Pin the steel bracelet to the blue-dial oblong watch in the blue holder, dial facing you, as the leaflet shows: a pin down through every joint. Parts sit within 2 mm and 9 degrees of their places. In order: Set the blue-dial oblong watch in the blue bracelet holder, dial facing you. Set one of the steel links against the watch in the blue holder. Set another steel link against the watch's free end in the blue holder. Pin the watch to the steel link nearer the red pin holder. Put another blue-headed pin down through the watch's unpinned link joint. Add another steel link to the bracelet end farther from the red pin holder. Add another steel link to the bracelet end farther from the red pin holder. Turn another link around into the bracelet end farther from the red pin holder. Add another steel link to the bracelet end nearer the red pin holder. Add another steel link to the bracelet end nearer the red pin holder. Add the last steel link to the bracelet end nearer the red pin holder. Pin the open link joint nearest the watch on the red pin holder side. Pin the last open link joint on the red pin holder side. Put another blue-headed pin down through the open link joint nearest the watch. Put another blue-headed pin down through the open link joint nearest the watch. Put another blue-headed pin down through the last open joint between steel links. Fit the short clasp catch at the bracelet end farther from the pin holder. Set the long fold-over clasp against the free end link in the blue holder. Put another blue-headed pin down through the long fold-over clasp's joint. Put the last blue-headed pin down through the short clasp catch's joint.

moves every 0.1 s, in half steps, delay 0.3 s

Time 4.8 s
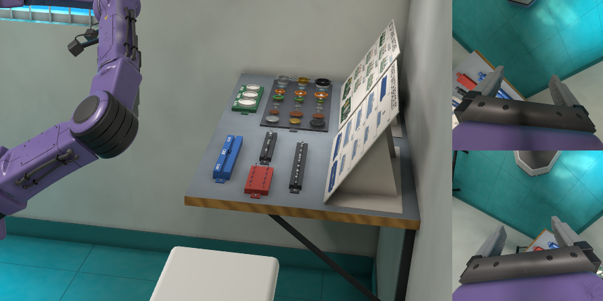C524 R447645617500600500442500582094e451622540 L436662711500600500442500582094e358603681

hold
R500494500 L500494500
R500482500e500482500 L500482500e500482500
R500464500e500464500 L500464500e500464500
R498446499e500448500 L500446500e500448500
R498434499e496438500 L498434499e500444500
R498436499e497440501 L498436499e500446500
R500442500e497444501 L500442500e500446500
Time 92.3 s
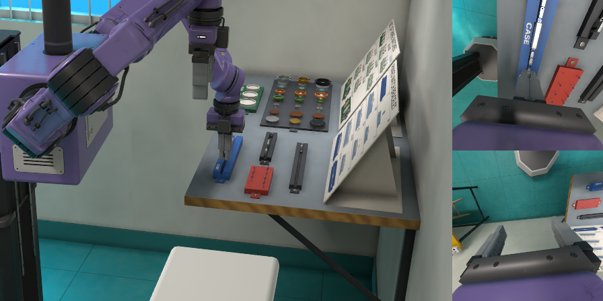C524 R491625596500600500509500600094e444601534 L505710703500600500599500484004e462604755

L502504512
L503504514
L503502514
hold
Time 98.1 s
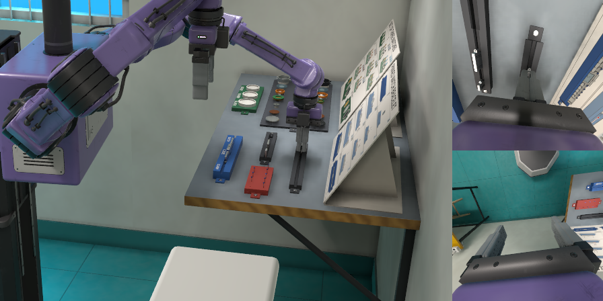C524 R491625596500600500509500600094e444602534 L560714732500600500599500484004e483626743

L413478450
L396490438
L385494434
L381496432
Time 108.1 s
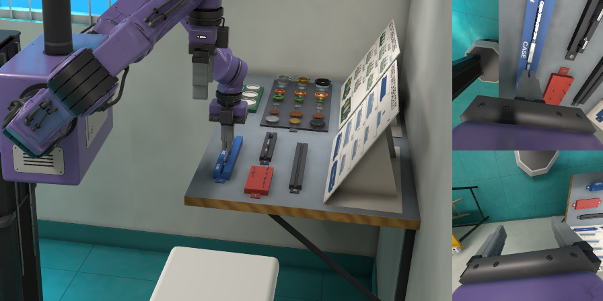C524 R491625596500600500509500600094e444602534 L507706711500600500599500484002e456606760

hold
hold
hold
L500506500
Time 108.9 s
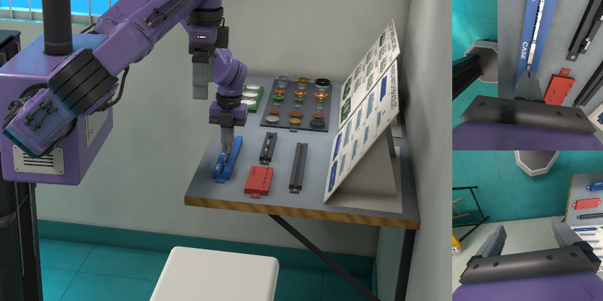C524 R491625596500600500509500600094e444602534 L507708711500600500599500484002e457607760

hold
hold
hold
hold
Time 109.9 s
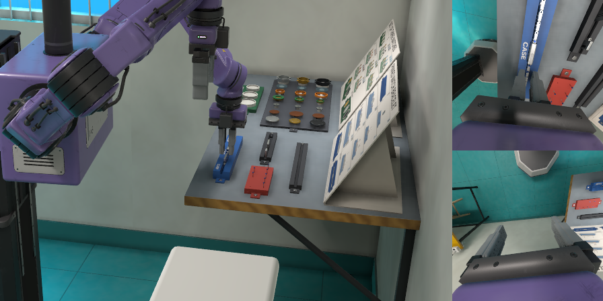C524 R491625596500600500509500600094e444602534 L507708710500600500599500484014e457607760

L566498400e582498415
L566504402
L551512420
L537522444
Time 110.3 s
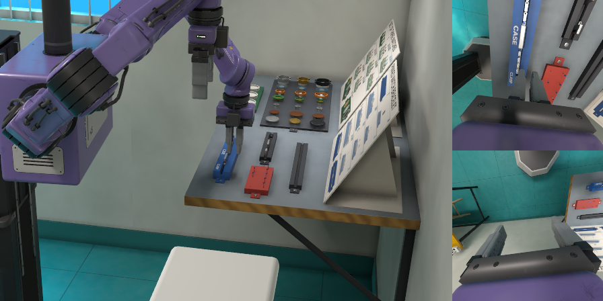C524 R491625596500600500509500600094e444602534 L513705702500600500599500484014e464604752

L520528469
L509528489
L503520497
hold
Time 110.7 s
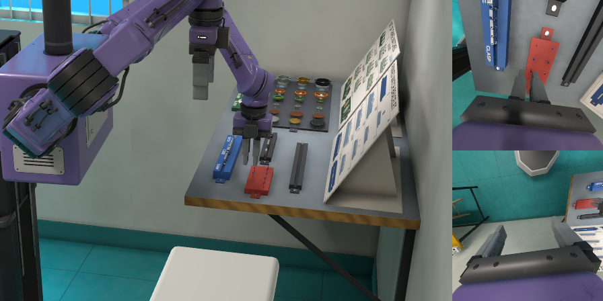C524 R491625596500600500509500600094e444601534 L522707688500600500599500484014e476605739

hold
hold
hold
L499506502
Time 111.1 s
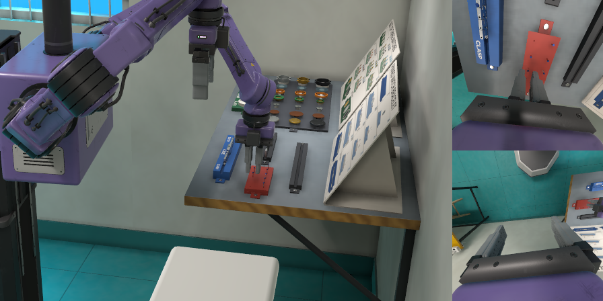C524 R491625596500600500509500600094e444602534 L524711686500600500599500484014e478607737

L499514502
L500516500
L500512500
hold
hold
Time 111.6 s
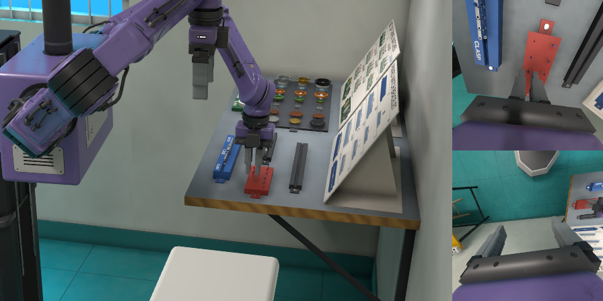C524 R491625596500600500509500600094e444602534 L524712686500600500599500484014e478607737

hold
L500500500500500500486
hold
hold
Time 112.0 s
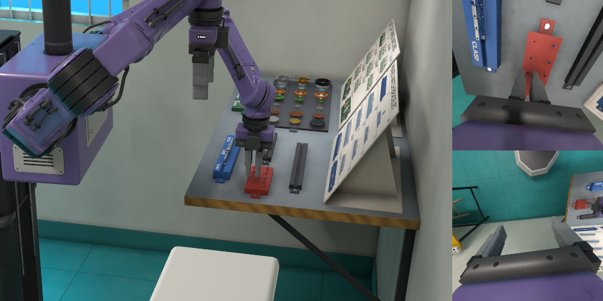C524 R491625596500600500509500600094e444602534 L524713686500600500599500484014e479608737

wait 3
L498482499
L497462501
L488440512e469476528
L476434531
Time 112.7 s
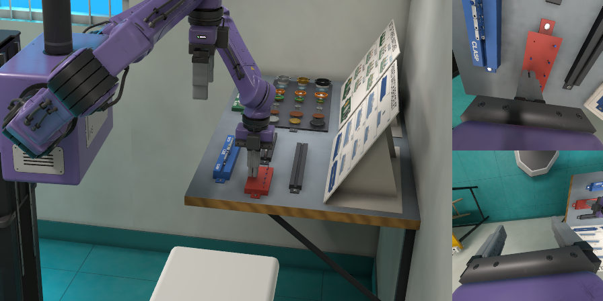C524 R491625596500600500509500600094e444602534 L524713686500600500599500484002e479608736

L454450557
L439474576
L431492586
L432502584
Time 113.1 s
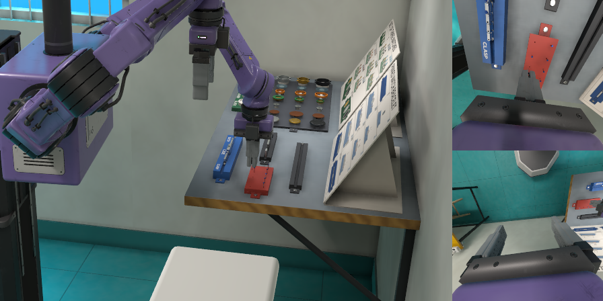C524 R491625596500600500509500600094e444602534 L522705688501600500599499484002e475604740

L444504565e439514563
L459506546
L478508526
L490510513
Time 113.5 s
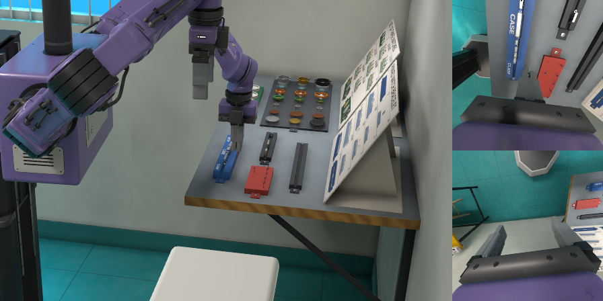C524 R491625596500600500509500600094e444602534 L512702701501600499599499484002e462603753

hold
hold
L500502500
hold
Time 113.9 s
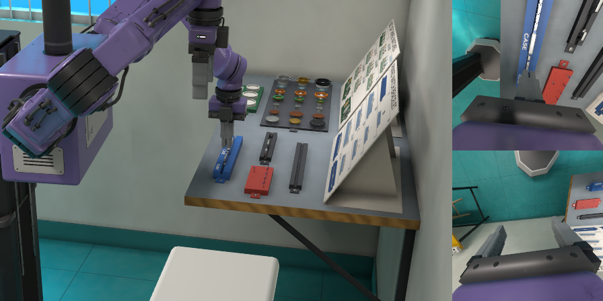C524 R491625596500600500509500600094e444602534 L506703707500600500599500484002e456605759

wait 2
L500504500
L500510500
L500514500
L500514500
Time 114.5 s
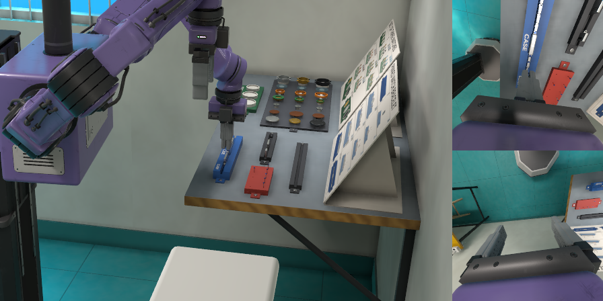C524 R491625596500600500509500600094e444602534 L506703707500600500599500484002e457605759

L500510500
hold
hold
hold
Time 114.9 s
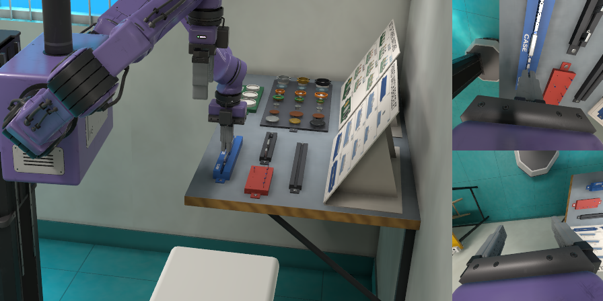C524 R491625596500600500509500600094e444602534 L506706707500600500599500484002e458606759

L500506500
L500512500
L500512500
hold
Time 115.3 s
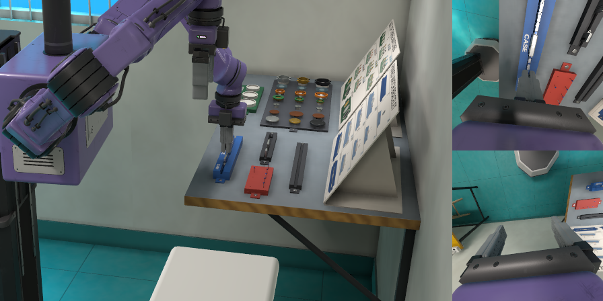C524 R491625596500600500509500600094e444602534 L506706707500600500599500484002e458606759

L500502500
hold
hold
hold
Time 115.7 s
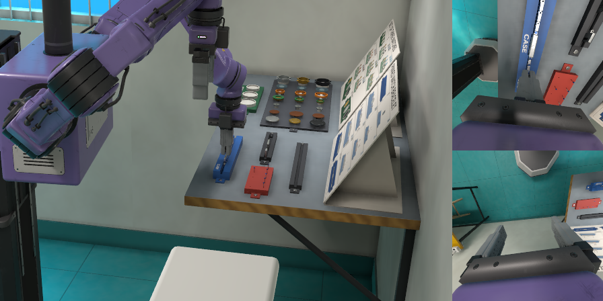C524 R491625596500600500509500600094e444602534 L506708707500600500599500484002e459606759

L500506500
L500510500
L500512500
L500508500500500500512
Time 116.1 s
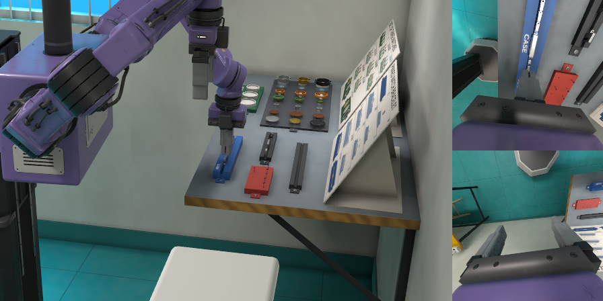C524 R491625596500600500509500600094e444602534 L506708707500600500599500484002e459606759

hold
hold
hold
hold
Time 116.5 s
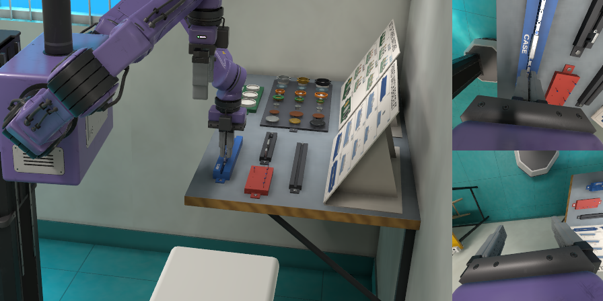C524 R491625596500600500509500600094e444602534 L506710707500600500599500484014e460607758

hold
L500490500
L501480498
L511474489
L524476480
L548484464e539496464
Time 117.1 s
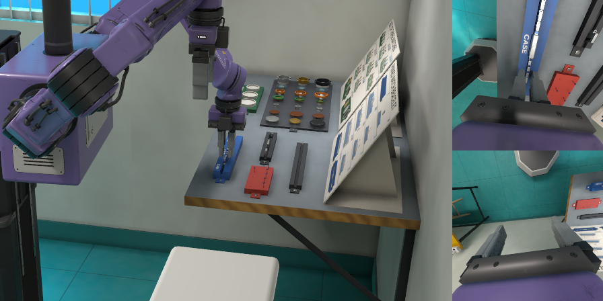C524 R491625596500600500509500600094e444602534 L506709707500600500599500484014e460607758

L565492449e558500451
L574498442
L573504442
L559512453
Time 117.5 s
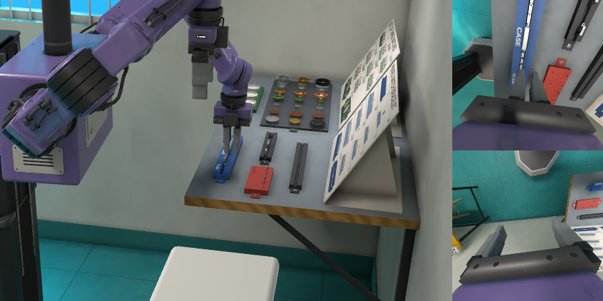C524 R491625596500600500509500600094e444602534 L511705704500600500599500484014e461605755

L541522465
L523528482
L509528493
L503520499
